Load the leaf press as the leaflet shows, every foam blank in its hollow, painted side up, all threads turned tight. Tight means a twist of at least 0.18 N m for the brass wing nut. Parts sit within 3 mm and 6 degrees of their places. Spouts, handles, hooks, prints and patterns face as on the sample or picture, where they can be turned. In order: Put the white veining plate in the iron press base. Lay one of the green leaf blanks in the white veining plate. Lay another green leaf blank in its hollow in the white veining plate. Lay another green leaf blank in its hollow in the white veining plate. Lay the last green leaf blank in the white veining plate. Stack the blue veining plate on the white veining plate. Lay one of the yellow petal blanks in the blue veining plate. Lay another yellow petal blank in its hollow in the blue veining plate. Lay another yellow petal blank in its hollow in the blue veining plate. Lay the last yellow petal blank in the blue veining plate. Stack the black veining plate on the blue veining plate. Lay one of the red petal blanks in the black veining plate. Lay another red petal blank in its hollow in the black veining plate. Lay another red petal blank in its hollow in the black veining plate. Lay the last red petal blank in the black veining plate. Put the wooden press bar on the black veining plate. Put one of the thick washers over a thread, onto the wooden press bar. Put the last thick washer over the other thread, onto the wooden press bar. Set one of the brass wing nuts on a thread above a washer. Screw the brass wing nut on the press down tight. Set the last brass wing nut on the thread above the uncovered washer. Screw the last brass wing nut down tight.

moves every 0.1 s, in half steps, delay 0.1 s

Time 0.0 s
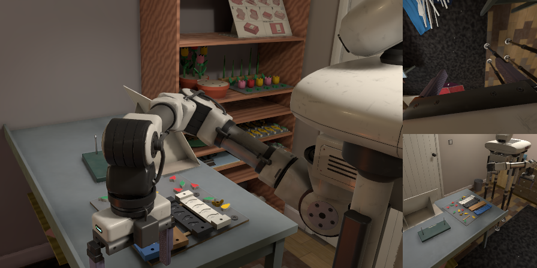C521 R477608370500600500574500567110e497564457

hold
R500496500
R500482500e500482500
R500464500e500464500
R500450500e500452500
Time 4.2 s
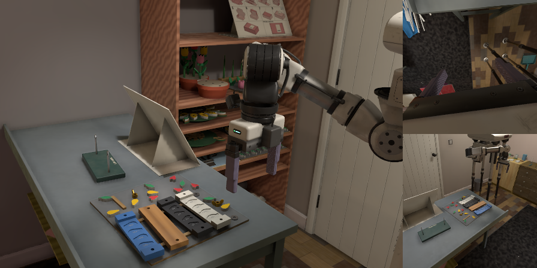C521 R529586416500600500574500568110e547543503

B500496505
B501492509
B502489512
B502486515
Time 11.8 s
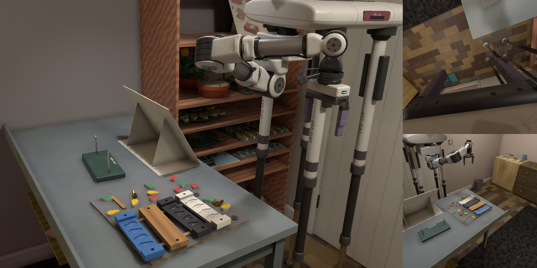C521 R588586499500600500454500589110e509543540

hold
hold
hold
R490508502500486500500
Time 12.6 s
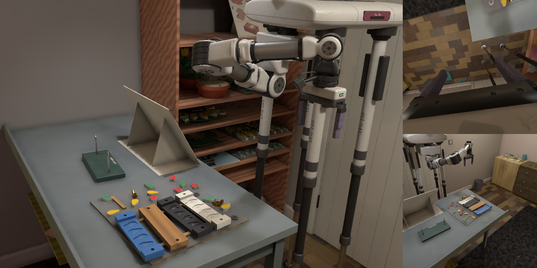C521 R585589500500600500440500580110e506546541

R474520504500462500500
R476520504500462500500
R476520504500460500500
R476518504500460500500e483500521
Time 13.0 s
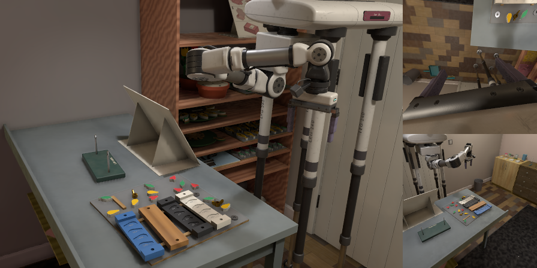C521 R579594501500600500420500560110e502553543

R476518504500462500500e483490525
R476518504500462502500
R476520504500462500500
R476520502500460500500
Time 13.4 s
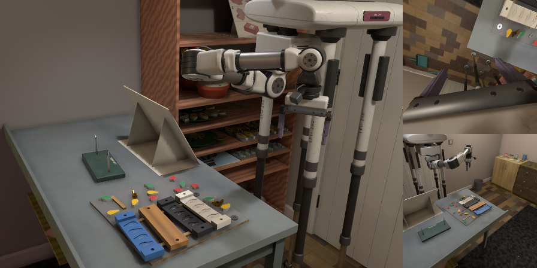C521 R574598501500600500405500532110e497555547

R476518504500460500500
R478518503500462500500e483512516
R478518503500462500500e485490524
R476518504500462500500e485492524
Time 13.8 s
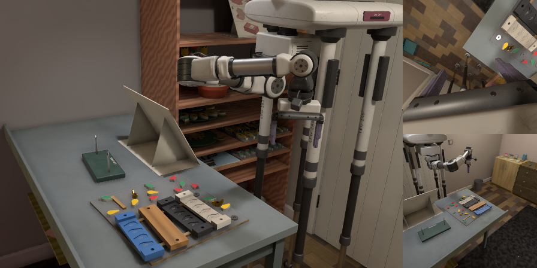C521 R569602502500600500400500505110e494557551

R476518504500460500500
R478518503500460500500
R478518503500462500460
R478518503500462502460
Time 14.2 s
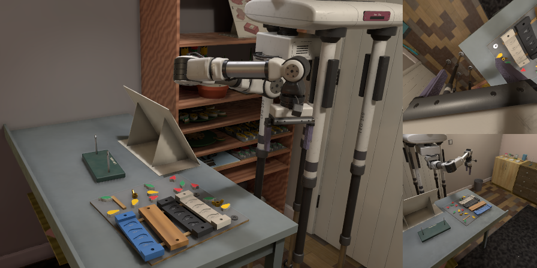C521 R565606503500600500403501476110e491561554

R478518503500462500460
R478518503500460500500
R478518503500460500460
R478518503498462500468
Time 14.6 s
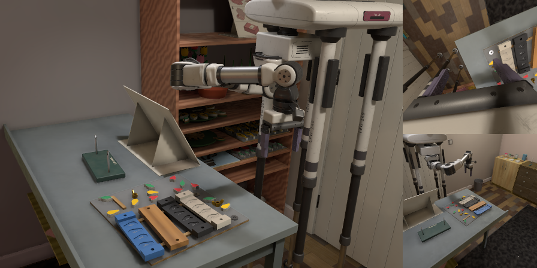C521 R561609504500600501411501454094e489565556

R478518503498462500500
R478516503500462500500
R480514503500464502500e494564501
R486510501500474500500e513634478
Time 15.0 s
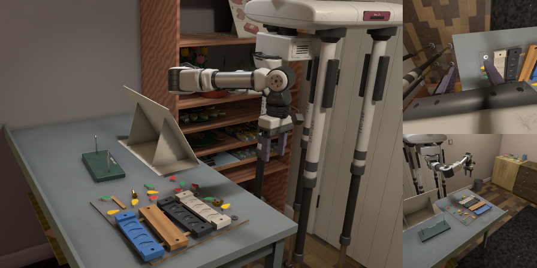C521 R556612504500600500427500431062e486569559

R494508500500488500500e520628474
Re517566484
hold
hold
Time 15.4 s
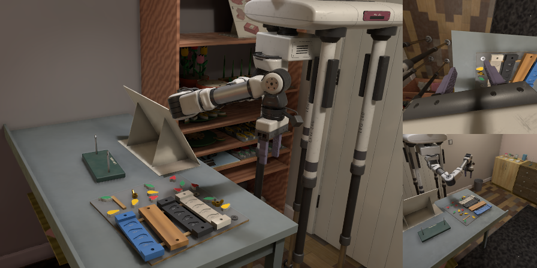C521 R554614504500600500436500423062e489590556

hold
R499502496500502500500
R491506482500510500500e498482500
R480514462500520500500e491462506
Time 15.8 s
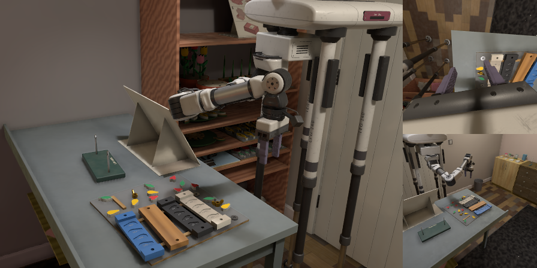C521 R554614504500600500436500423062e489590556

R468522444500530500500e491446506
R461526434500534500500
R458526432500538500500e498448499
R457526434500538500500e501462496
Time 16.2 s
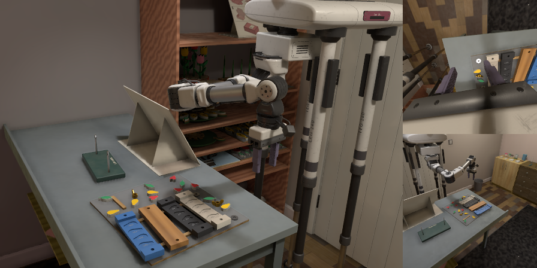C521 R548618494500600500423500437062e488582556

R452524440498538500500e502482493
R453526444498538500500
R450524447498540500500
R448524449500538500500
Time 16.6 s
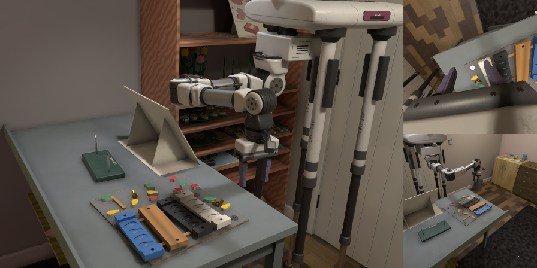C521 R538624480500600501407500463062e489577554

R447524453500538500500
R446526456500538500500
R442526459498538500500
R440524459498538500500
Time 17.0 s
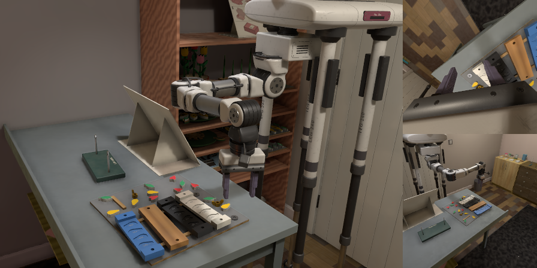C521 R527629471500600501401500490062e490579552

R439524464498538500500
R438524466500538500500
R435524469500538500500
R431524470498538500500
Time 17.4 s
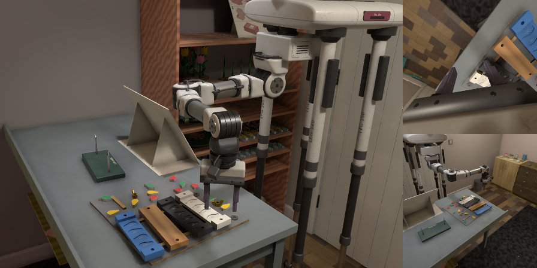C521 R515634464500600501401500514062e491580551

R429524472499538502500
R428524475500538502500
R426526477500538500500e513518484
R423526480498538500500
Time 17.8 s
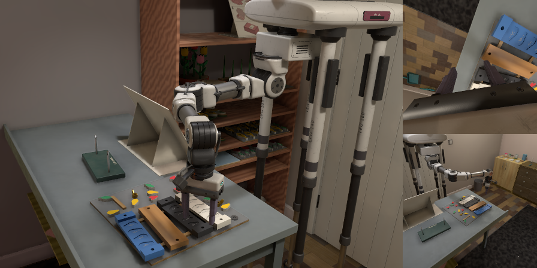C521 R501638458500600501408500540062e493582548

R433522486498532500500
R446514489500524500500
R470508495500512500500
hold
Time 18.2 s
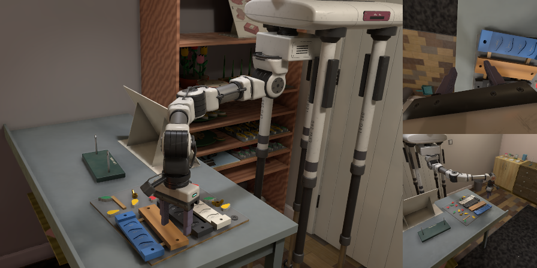C521 R487643455500600500420500560062e496584545

hold
hold
hold
hold
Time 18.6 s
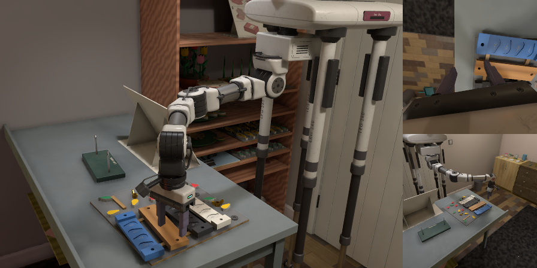C521 R486643455500600500421500561062e496584545

R501500498
hold
hold
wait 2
Re503522497
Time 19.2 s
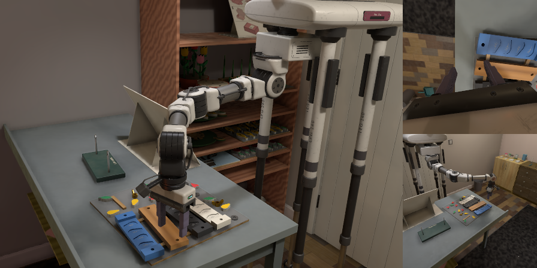C521 R486643455500600500421500561062e496584544

Re508542498
Re513554495
Re517554494
R500500500e520550491
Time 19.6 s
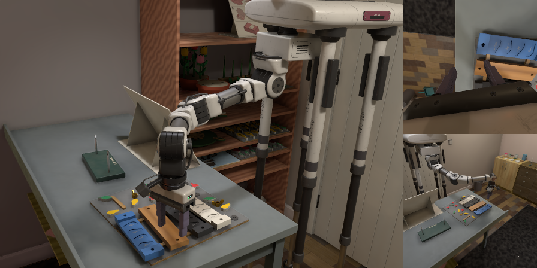C521 R486643455500600500421500561062e498591544

Re522546490
Re526544487
Re530542486
Re532538486
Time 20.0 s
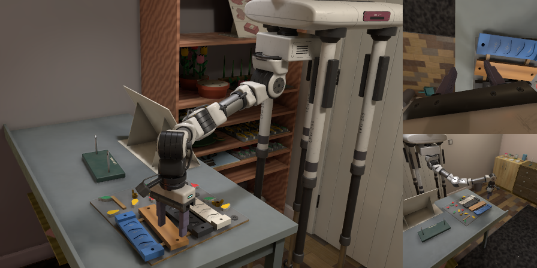C521 R486643455500600500421500561062e502601542

Re533536485
R498502500500502502500e535534483
Re535530483
R500500500e537526483
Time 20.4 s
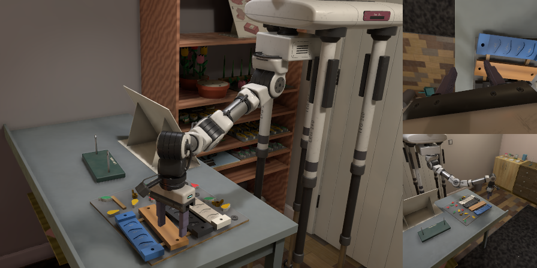C521 R486643455500600500421500561062e509608539

Re536522481
R500500500e531516484
Re516508492
hold
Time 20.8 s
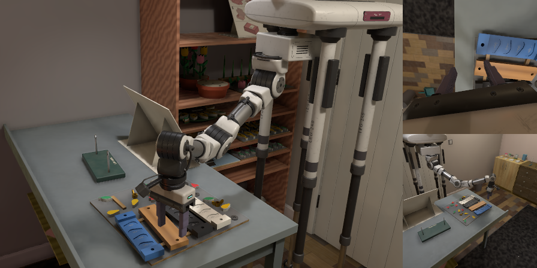C521 R486643455500600500421500561062e516613535

hold
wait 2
R499498494496504499500
R495494487491510496500
R491490480487516491500
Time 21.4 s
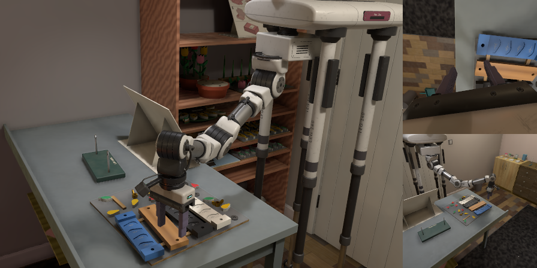C521 R486643454500600498422501563062e516613535

R487486472482524486500
R483482465475530483500e501494496
R479476458470538479500e501494496
R475470451467544473500e499492496
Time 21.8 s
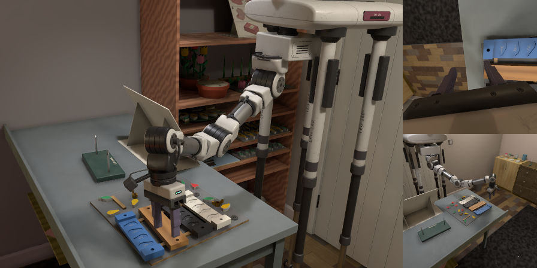C521 R483640448509598483436518574062e516611534

R468462446465550467500e497488497
R463458443464556462500e497486495
R458452440460562454500e497490497
R454446439458564447500e499490496
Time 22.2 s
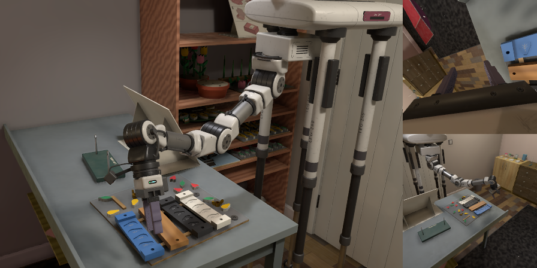C521 R476632437520587455474549583062e515609533

R448442441458566438500e499490496
R441440445460568430500e499488496
R434438450460568423500e499490496
R428440458460566415500e501488496
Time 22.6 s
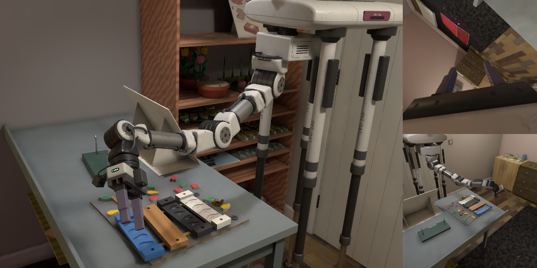C521 R463619424523554419547567558062e515605532

R423446465461564409500e503490495
R421454474460560405500e503496495
R421464481461556402500e505498495
R422476486462552398500e507498494
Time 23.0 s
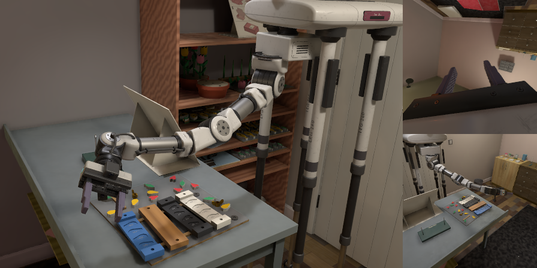C521 R448609418507517402596526512062e515603531

R426486492462546398500e507496494
R433500496463542400500e508500492
R442512498463536402500e509498494
R450522498466532405500e509496494
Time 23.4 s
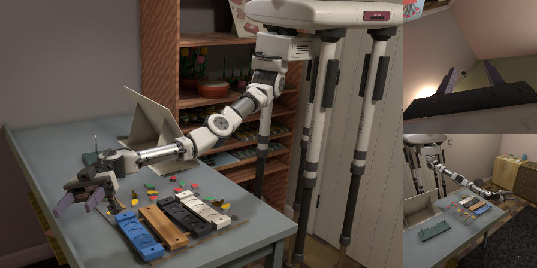C521 R434608417481495402588456485062e516602530

R460528498468528411500e508496492
R470534497469524417500e509500494
R481534497471520425500e511500493
R487534497475518434500e510498491
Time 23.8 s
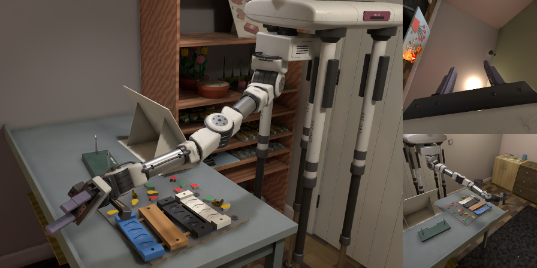C521 R428613417462491408550414488062e517601529

R493532496480514443500
R499528494484512452500
R499524496486510462500
R503518495489506474500
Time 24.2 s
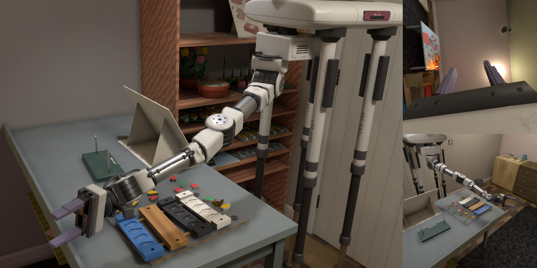C521 R427619416450495414513401498062e518601528

R500510498494504483500
hold
R500500500
hold
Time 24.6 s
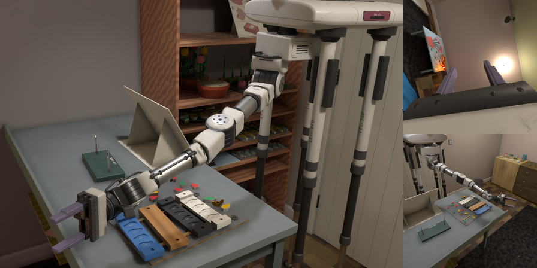C521 R427621415447497415502400502062e519601528

hold
hold
R494498501500502498500
R485492508498508492500
R475482515495514487500
